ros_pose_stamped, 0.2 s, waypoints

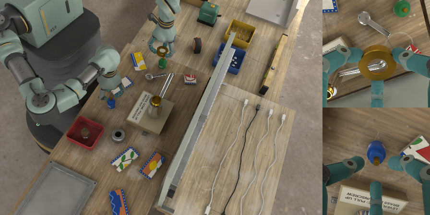R 416 -73 92, 0 0 -100, 0 100 0, 36, tips 0 -26 147, 23 13 147, -23 13 147. L 499 172 207, 0 0 -100, -23 97 0, 43, tips 0 31 146, 25 -13 145, -27 -13 145. Base. Camera 922 -616 1201, -23 47 -85, 82 56 9
right_pose: {position: {x: 0.4160, y: -0.0732, z: 0.0921}, orientation: {x: 0.000, y: -1.000, z: 0.000, w: 0.002}}
right_gripper: {position: 0.0364}
right_thumb: {thumb_x: 0.0000, thumb_y: -0.0262, thumb_z: 0.1468}
right_index: {index_x: 0.0227, index_y: 0.0133, index_z: 0.1468}
right_middle: {middle_x: -0.0227, middle_y: 0.0128, middle_z: 0.1467}
left_pose: {position: {x: 0.4989, y: 0.1717, z: 0.2068}, orientation: {x: -0.118, y: 0.993, z: 0.001, w: 0.000}}
left_gripper: {position: 0.0429}
left_thumb: {thumb_x: 0.0000, thumb_y: 0.0306, thumb_z: 0.1463}
left_index: {index_x: 0.0248, index_y: -0.0132, index_z: 0.1454}
left_middle: {middle_x: -0.0265, middle_y: -0.0133, middle_z: 0.1454}
base: {forward: 0.0000, left: 0.0000, turn_left: 0.000}

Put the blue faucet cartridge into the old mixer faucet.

right_pose: {position: {x: 0.4158, y: -0.0735, z: 0.0809}, orientation: {x: 0.000, y: -1.000, z: 0.001, w: 0.001}}
right_gripper: {position: 0.0370}
right_thumb: {thumb_x: 0.0000, thumb_y: -0.0268, thumb_z: 0.1468}
right_index: {index_x: 0.0226, index_y: 0.0133, index_z: 0.1469}
right_middle: {middle_x: -0.0227, middle_y: 0.0126, middle_z: 0.1466}
left_pose: {position: {x: 0.4989, y: 0.1716, z: 0.2070}, orientation: {x: -0.118, y: 0.993, z: 0.000, w: 0.000}}
left_gripper: {position: 0.0280}
left_thumb: {thumb_x: 0.0000, thumb_y: 0.0033, thumb_z: 0.1349}
left_index: {index_x: -0.0019, index_y: 0.0051, index_z: 0.1294}
left_middle: {middle_x: -0.0003, middle_y: 0.0065, middle_z: 0.1294}
